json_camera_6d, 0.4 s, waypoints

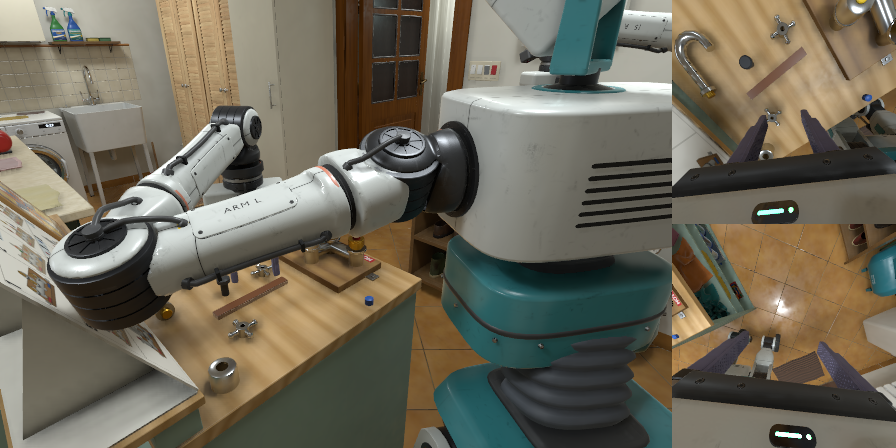R 460 -168 861, 2 91 42, 98 -9 16, 128. L -147 85 690, 2 90 43, 96 -14 24, 62. Base. Camera 481, -2 -91 -42
{"right": {"position": [0.460, -0.168, 0.861], "rotation": [-0.184, -0.412, 0.892, 0.983, -0.095, 0.159], "gripper": 0.128}, "left": {"position": [-0.147, 0.085, 0.690], "rotation": [-0.280, -0.409, 0.868, 0.960, -0.139, 0.244], "gripper": 0.062}, "base": [0.000, 0.000, 0.000]}

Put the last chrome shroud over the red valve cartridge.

{"right": {"position": [0.460, -0.168, 0.861], "rotation": [-0.184, -0.413, 0.892, 0.983, -0.096, 0.159], "gripper": 0.128}, "left": {"position": [-0.176, 0.202, 0.582], "rotation": [0.062, -0.426, 0.902, 0.998, 0.009, -0.064], "gripper": 0.062}, "base": [0.000, 0.000, 0.000]}
